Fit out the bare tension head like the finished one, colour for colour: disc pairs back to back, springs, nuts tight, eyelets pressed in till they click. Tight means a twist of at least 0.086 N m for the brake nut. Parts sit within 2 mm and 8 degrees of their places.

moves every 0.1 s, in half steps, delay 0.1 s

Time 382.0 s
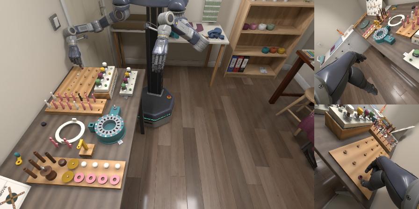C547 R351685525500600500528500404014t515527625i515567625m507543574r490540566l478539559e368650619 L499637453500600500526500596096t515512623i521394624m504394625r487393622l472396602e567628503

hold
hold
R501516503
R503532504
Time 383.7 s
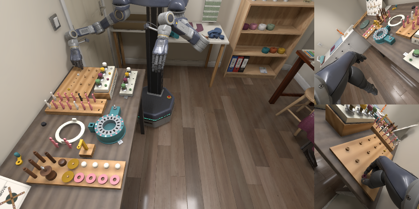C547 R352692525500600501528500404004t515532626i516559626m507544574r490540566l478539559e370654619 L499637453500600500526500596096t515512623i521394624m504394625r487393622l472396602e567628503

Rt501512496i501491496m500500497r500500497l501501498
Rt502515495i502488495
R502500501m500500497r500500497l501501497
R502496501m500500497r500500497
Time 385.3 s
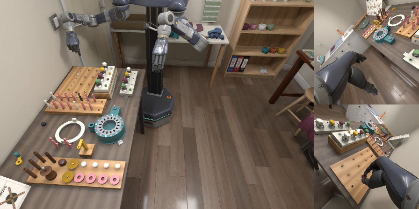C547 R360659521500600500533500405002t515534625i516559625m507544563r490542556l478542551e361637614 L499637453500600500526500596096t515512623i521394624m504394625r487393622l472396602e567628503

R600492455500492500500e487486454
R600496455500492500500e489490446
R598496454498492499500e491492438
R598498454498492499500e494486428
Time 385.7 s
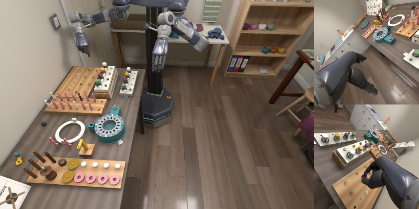C547 R382656511499600500538501408003t515534625i516559625m507545562r490543555l478542551e358634604 L499637453500600500526500596096t515512623i521394624m504394625r487393622l472396602e567628503

R600498455500492500500e496486425
R600496455498492499500e502482417
R598496455498492499500
R598496455498492499500
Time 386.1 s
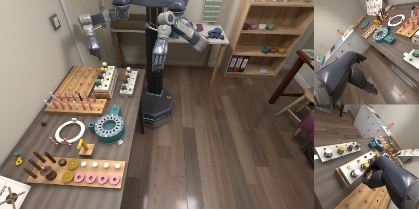C547 R403656500500600500544500410003t515534625i516559625m507545562r490543555l478542551e358631588 L499637453500600500526500596096t515512623i521394624m504394625r487393622l472396602e567628503

R598496454500492500500
R598496454500492500500e530480404
R599496456498492499500e537476408
R599496456498492499500e541480413
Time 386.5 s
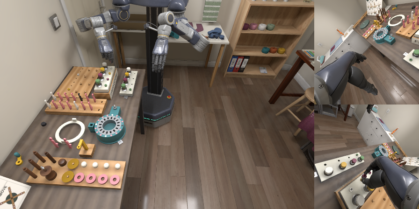C547 R425655489500600501550501413003t515534625i516559625m507545562r490543555l478542551e362627567 L499637453500600500526500596096t515512623i521394624m504394625r487393622l472396602e567628503

R598502455498492499500e549486415
R595512456498492499500
R579538464500492500500
R556570476500492500500
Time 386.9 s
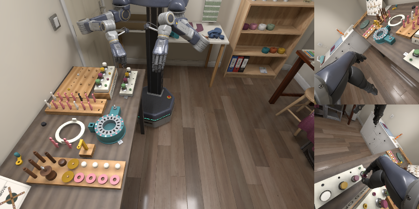C547 R447656479500600500555500416003t515534625i516559625m507545562r490543555l478542551e373623549 L499637453500600500526500596096t515512623i521394624m504394625r487393622l472396602e567628503

R530592487498492499500e521550491
R511602497498492499500e511552506
R499592502498492499500e504548514
R498570504
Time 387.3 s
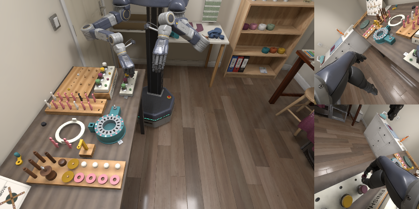C547 R455675475500600501560501420003t515534625i516559625m507545562r490543555l478542551e379633545 L499637453500600500526500596096t515512623i521394624m504394625r487393622l472396602e567628503

R498542504498498499500
R498518504
R499504502
hold
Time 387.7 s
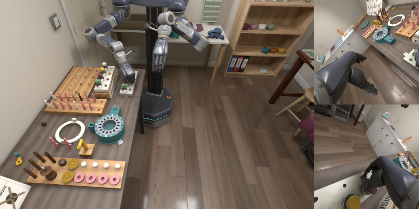C547 R455686475500600500562500422003t515534625i516559625m507545562r490543555l478542551e379639547 L499637453500600500526500596096t515512623i521394624m504394625r487393622l472396602e567628503

hold
hold
hold
R498498504
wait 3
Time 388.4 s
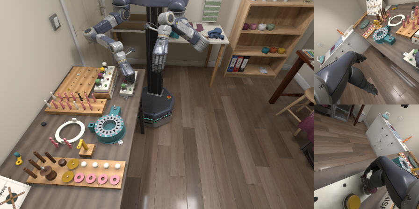C547 R455686475500600500562500422003t515534625i516559625m507545562r490543555l478542551e379639547 L499637453500600500526500596096t515512623i521394624m504394625r487393622l472396602e567628503

R502504501512500511500
R504506497522500519500
R506504497517500514500
R503502499510500508500t503513496
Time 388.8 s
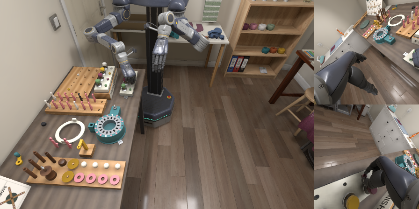C547 R455687475492599510562513422003t515534625i516559625m507545562r490543555l478542551e382636542 L499637453500600500526500596096t515512623i521394624m504394625r487393622l472396602e567628503

R500502500
R500500500
R502500501496500495500
R501500503492500493500
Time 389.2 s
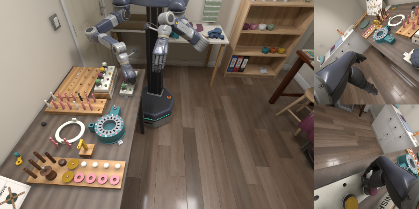C547 R455687475490599513561516423003t516534625i516559625m507545562r490543555l478542551e385634540 L499637453500600500526500596096t515512623i521394624m504394625r487393622l472396602e567628503

R497500505489500491500
R493500508485500490500
R495502509487500491500e478516527
R496502507490500492500t500513496
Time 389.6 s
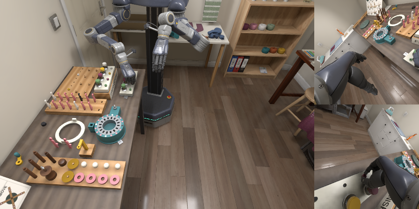C547 R455688475497600503562504422003t516534625i516559625m507545562r490543555l478542551e381638544 L499637453500600500526500596096t515512623i521394624m504394625r487393622l472396602e567628503

R498500504496500495500
hold
hold
R501502503
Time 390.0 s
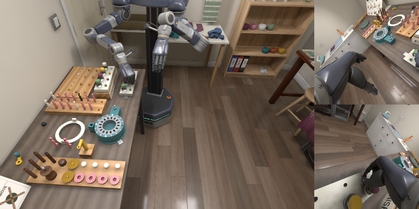C547 R455688475500600500562500422003t515534625i516559625m507545562r490543555l478542551e379639547 L499637453500600500526500596096t515512623i521394624m504394625r487393622l472396602e567628503

R500506504
hold
R499500502
hold
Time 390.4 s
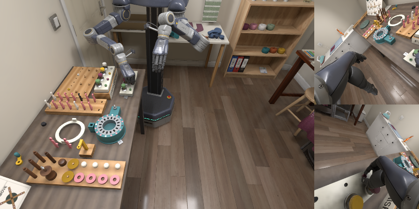C547 R455689475500600500562500422003t515534625i516559625m507545562r490543555l478542551e379640547 L499637453500600500526500596096t515512623i521394624m504394625r487393622l472396602e567628503

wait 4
R499502502
hold
hold
Rt501510497i501491497
R499500502t500503499i500497499
Rt500499500i500501500
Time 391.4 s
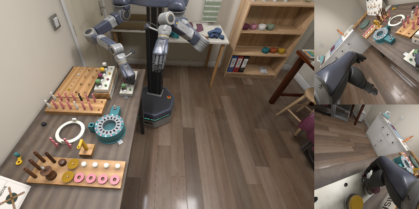C547 R455689475500600500562500422003t515534625i516559625m507545562r490543555l478542551e379640547 L499637453500600500526500596096t515512623i521394624m504394625r487393622l472396602e567628503

Rt500498500i500502500
Rt500497500i500503500
Rt500496500i500504500
Rt500493500i500507500m500499505r500498504l500498504
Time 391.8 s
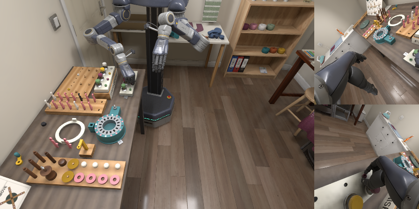C547 R455689475500600500562500422006t515532625i516561625m507545562r490543555l478542551e379640547 L499637453500600500526500596096t515512623i521394624m504394625r487393622l472396602e567628503

Rt500493500i499507500m500499504l500499503
Ri499506500m500498508r500498507l501498505
Rt500497499m499499507r500500504l500500503
Rt500501500m499500506r500500504l500500503
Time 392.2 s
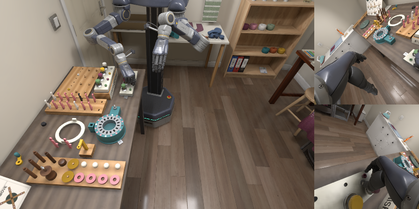C547 R454689475500600500562500422015t515526625i515568625m507544566r490541559l478540554e379640547 L499637453500600500526500596096t515512623i521394624m504394625r487393622l472396602e567628503

Rt500504500i500499500r500499504l501499503
R501496503t501513498i501489498m500501500r500499501l501499501
R501486503t502522493i503479494m500500497r500500498l501500498
R501472503t502524491i503476492
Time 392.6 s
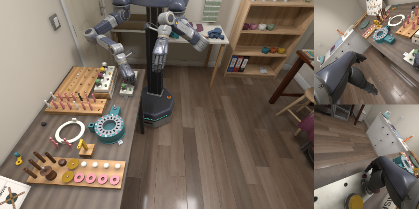C547 R455689475500600500562500422011t515529624i515567625m506543573r490540565l479539559e379640547 L499637453500600500526500596096t515512623i521394624m504394625r487393622l472396602e567628503

R501450503t499491502i499506502m500500502r500500502l500500502
R499428502t499485504i499510503m500500502r500500502l500500502e495462488
R499410502500504500500t498482504i498511503m500500502r500500502e493450487
R497400501500506500500t499494501i499504501m500500502r500500501l500500501e496446486
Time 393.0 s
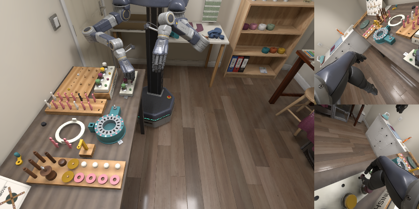C547 R455678475500600500562500422007t515531624i516564625m506543573r490540565l479539558e378635546 L499637453500600500526500596096t515512623i521394624m504394625r487393622l472396602e567628503

R486400501500510500500t500501500i500500499e492446493
R466408500500514500500i500498499
R437438495500516500500
R412470490500516500500
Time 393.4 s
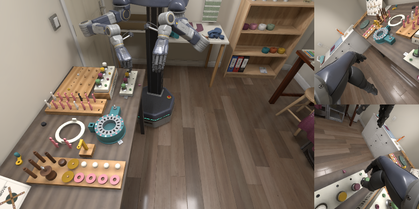C547 R451657475500600500556500417014t515526625i515567625m506543574r490540566l478539559e376623545 L499637453500600500526500596096t515512623i521394624m504394625r487393622l472396602e567628503

R398494490500516500500e465500542
R397508489500516500500
R397512489500514500500
R398512490500514500500
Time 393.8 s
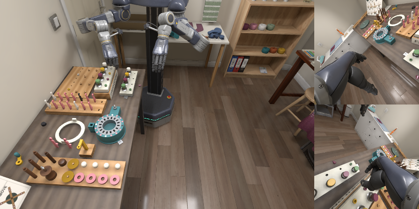C547 R430654472500600500545500411013t515527625i515567625m506543574r490540566l478539559e369623553 L499637453500600500526500596096t515512623i521394624m504394625r487393622l472396602e567628503

R398512490500516500500e481508535
R398512490500516500500e484502530
R398512490499516502500e487508527
R398512490499516502500e491508520
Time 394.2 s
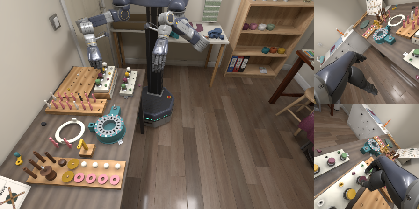C547 R407657469501600500535500406013t515527625i515567625m506543574r490540566l478539559e365625562 L499637453500600500526500596096t515512623i521394624m504394625r487393622l472396602e567628503

R398512490500516500500e493504517
R399512488500514500500
R399512488499514502500
R400512491499516502500
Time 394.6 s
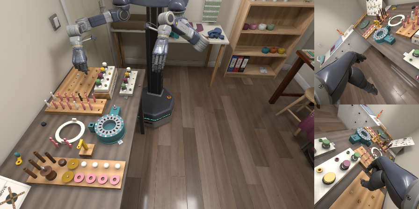C547 R385660466501600500524500403013t515527625i515567625m506543574r490540566l478539559e363627566 L499637453500600500526500596096t515512623i521394624m504394625r487393622l472396602e567628503

R400512491499516502500e501496494
R401514489500516500500e504492489
R407528490500516500500
R418546491499516502500
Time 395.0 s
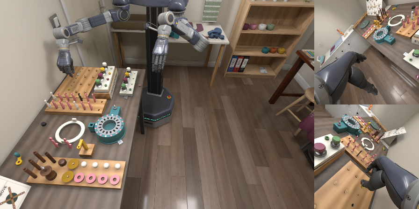C547 R362664464501600500512500401013t515527625i515567625m506543574r490540566l478539559e363627565 L499637453500600500526500596096t515512623i521394624m504394625r487393622l472396602e567628503

R441568495499516502500
R467580498499514502500
R488572500499510502500
R499552502499506502500e506520497
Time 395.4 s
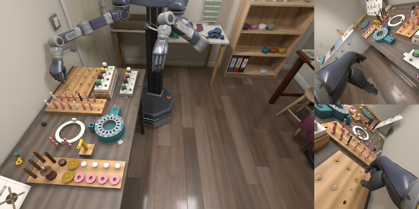C547 R349675462501600500501500400013t515527625i515567625m506543574r490540566l478539559e365633563 L499637453500600500526500596096t515512623i521394624m504394625r487393622l472396602e567628503

R502528501499504502500
hold
R503500504
hold
